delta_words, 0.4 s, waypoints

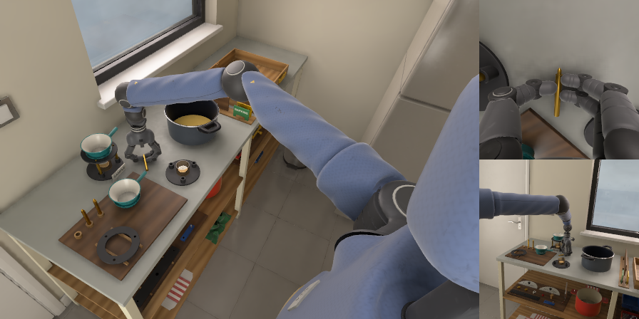R -341 958 894, -1 100 1, 93 0 36, 4, tips 0 -15 157, 15 12 159, -15 12 159. Base. Camera 1825, 6 72 69, 100 -8 0

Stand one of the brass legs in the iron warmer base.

R right 3 up 20 close 4t500511494i500491496m500491496 B500500500
